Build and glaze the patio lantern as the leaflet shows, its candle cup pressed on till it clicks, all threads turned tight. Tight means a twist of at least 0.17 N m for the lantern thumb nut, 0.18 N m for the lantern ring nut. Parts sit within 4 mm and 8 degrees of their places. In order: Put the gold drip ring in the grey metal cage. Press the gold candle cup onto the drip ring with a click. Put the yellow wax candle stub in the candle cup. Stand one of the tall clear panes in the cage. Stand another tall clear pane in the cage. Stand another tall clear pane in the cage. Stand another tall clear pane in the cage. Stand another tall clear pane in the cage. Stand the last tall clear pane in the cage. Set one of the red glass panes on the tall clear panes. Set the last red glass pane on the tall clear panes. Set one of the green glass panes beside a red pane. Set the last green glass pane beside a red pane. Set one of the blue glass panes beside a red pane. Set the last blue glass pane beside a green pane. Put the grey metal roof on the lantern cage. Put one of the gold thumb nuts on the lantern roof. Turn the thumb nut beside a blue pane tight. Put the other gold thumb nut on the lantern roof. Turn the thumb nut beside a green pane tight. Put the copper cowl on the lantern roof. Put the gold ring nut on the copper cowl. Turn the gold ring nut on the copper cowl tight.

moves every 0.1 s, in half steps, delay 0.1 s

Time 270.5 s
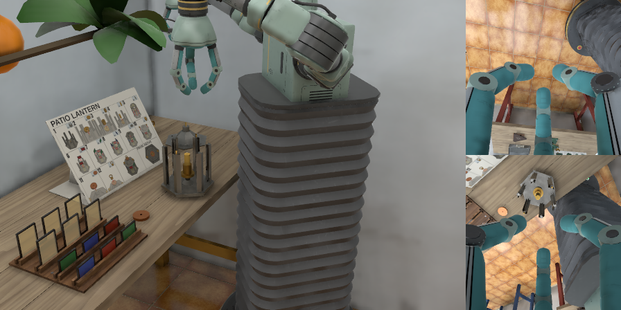C525 R462586654500600500600500494043t500470647i526515647m474515646e466552720 L482580507500600500474500597025t500520647i518490646m482490646e541550481

R502494500
hold
hold
hold
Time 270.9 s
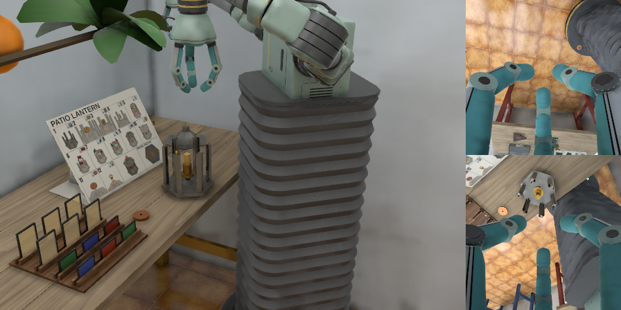C525 R461586654500600500600500494043t500470647i526515647m474515646e466551720 L482580507500600500474500597025t500520647i518490646m482490646e541549481

hold
B500502495
B501508480
B503516461
B504523444
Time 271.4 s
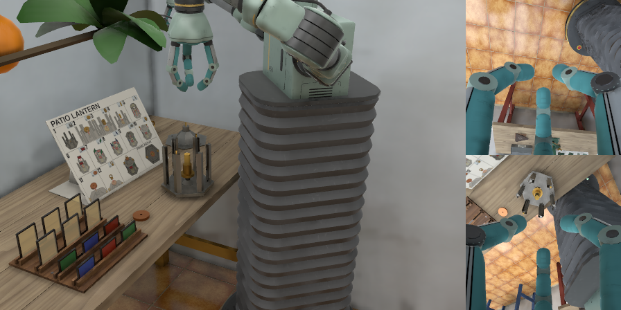C525 R463585656500600499600500491043t500470647i526515647m474515646e468551720 L479579508500600500477500597025t500520647i518490646m482490646e539549480

L503500492 B505527436
R503496492502500500500 B504528434
B504525440
B503519453
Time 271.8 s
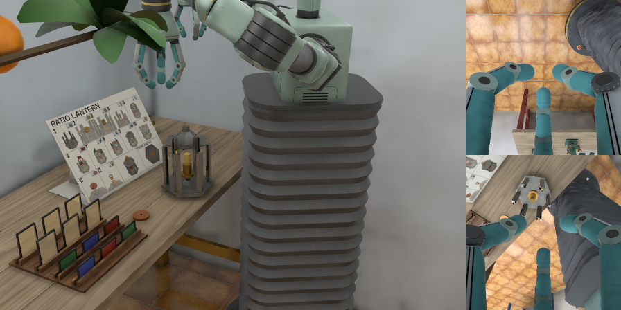C525 R471585660500600500596500474043t500470647i526515647m474515646e487551724 L461580512500600500494500600025t500520647i518490646m482490646e517549476

B502511473
B501504488
B501503490
B502507479
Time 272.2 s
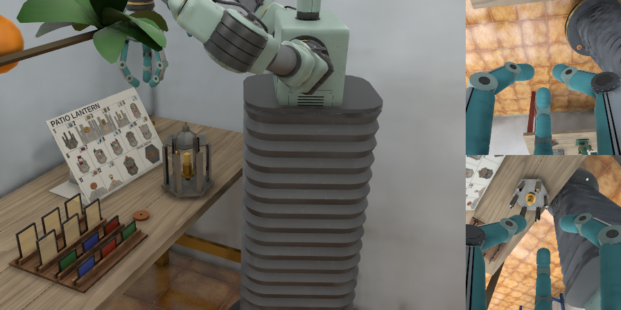C525 R475585662500600500594500467043t500470647i526515647m474515646e498551725 L454580515500600500501500600025t500520647i518490646m482490646e504548475

B503513466
B505518454
B506522445
B507525435
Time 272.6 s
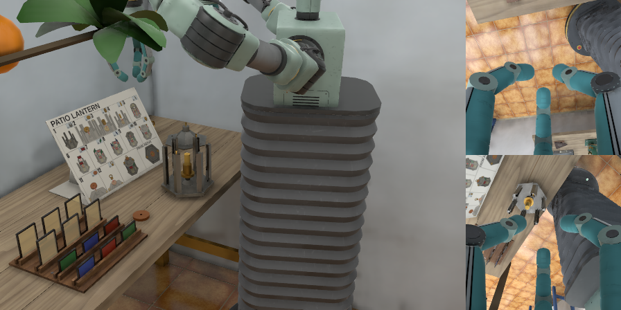C525 R480585666500600500591500458043t500470647i526515647m474515646e506551725 L445579522500600500512500599025t500520647i518490646m482490646e493549475

B508528427
B509530421
B510531417
B510532414
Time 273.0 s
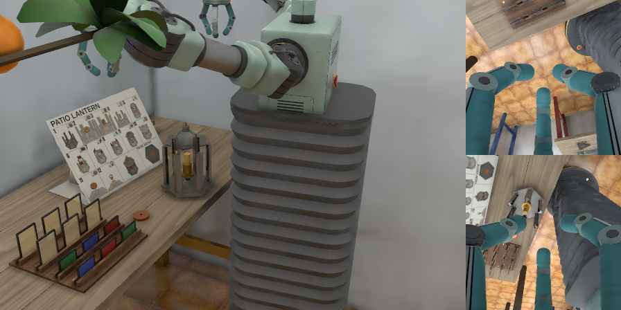C525 R490585669500600500580500440043t500470647i526515647m474515646e527551722 L427579535500600500531500595025t500520647i518490646m482490646e466549480

B511532413
B510532414
B510531417
B509530422
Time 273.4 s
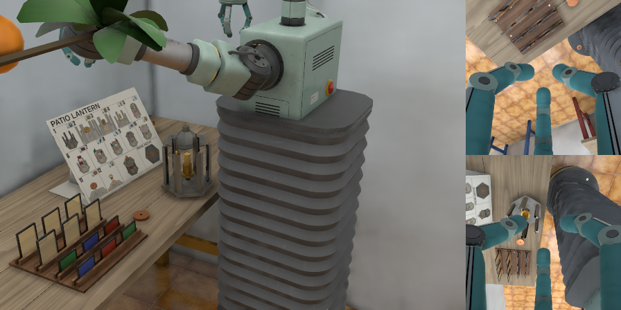C525 R503585671500600500564500423043t500470647i526515647m474515646e552551714 L410579556500600500553500585025t500520647i518490646m482490646e435548493

B508527428
B507524436
B506521444
B505517455
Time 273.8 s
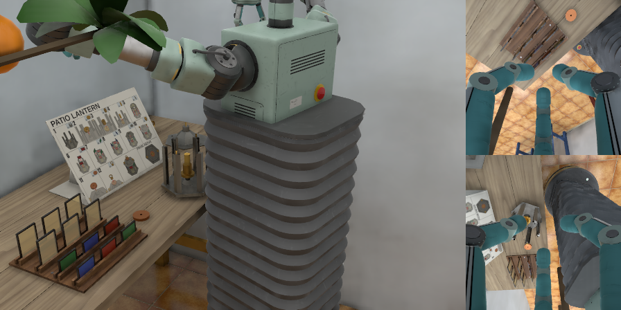C525 R513585670500600500549500413043t500470647i526515647m474515646e571551702 L401580573500600500567500574025t500520647i518490646m482490646e412548510

B503513466
B502508479
B501504490
hold
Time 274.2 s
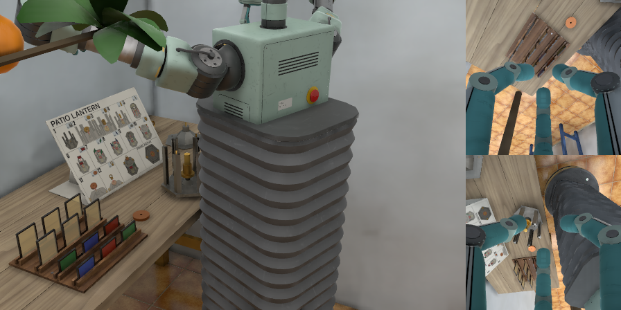C525 R519585669500600500540500408043t500470647i526515647m474515646e579551695 L397579584500600500574500567025t500520647i518490646m482490646e402548520

hold
hold
hold
hold
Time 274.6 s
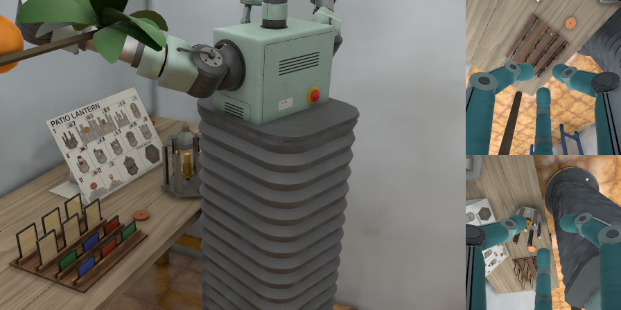C525 R519585669500600500540500408043t500470647i526515647m474515646e580551695 L397579585500600500574500567025t500520647i518490646m482490646e401548520

hold
L503510486500510500500
L506526472500520500500
L508560449500540500500
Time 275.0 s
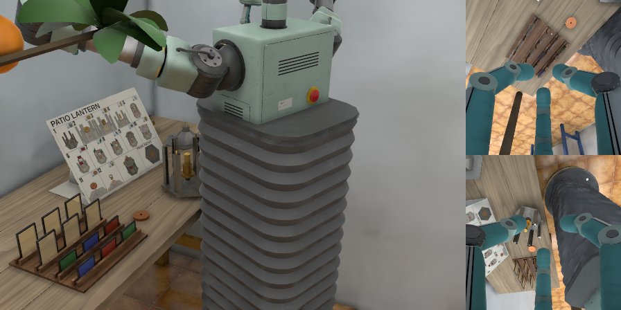C525 R519585669500600500540500408043t500470647i526515647m474515646e580551695 L397580584500600500576500565025t500520647i518490646m482490646e401549520

L510592429500558500500
L511626421500574500500
L510646423500584500500
L511662441500588500500
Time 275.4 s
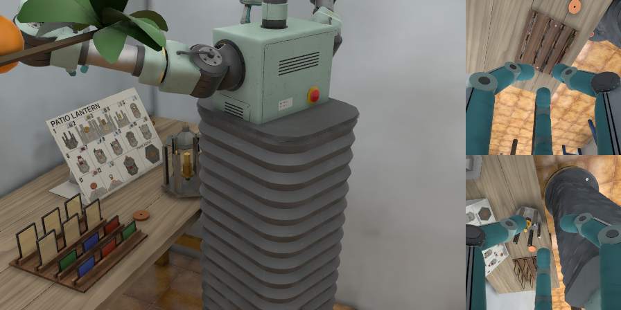C525 R519585669500600500540500408043t500470647i526515647m474515646e580551695 L398594574500600500592500540025t500520647i518490646m482490646e401557509

L510668457500588500500
L510672473500588500500
L512672479500586500500
L511674483500580500500
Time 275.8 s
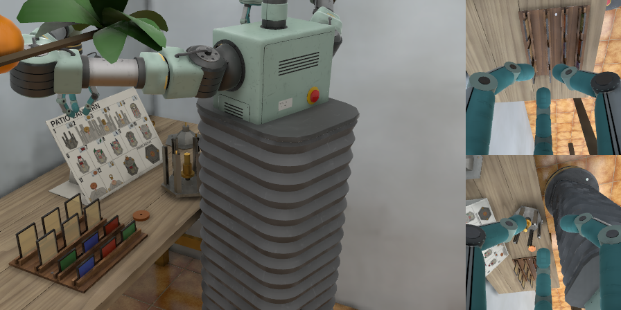C525 R519585669500600500540500408043t500470647i526515647m474515646e579551695 L399621567500600500600500494025t500520647i518490646m482490646e403571499

L509674485502570500500
L507674487502548500500
L505674490502528500500
L505670492
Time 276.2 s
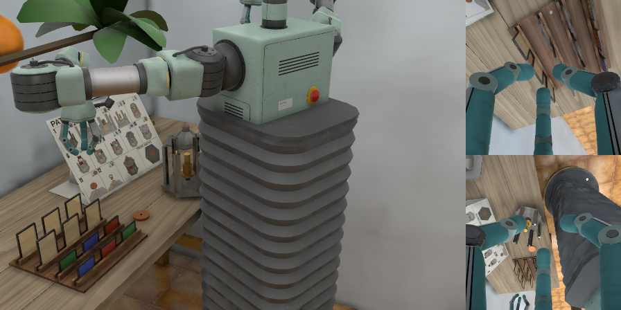C525 R519585669500600500540500408043t500470647i526515647m474515646e579551695 L400648565500600500591500459025t500520647i518490646m482490646e403579495

L504664496e483540537
L504636498e483532541
L504602498e487528533
L504560498e492520519
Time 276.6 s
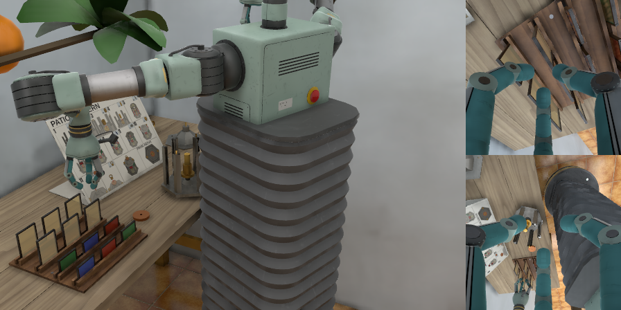C525 R519585669500600500540500408043t500470647i526515647m474515646e579551695 L400673564500600500590500456025t500520647i518490646m482490646e402585499

L504528498e495508512
Le497506508
hold
hold
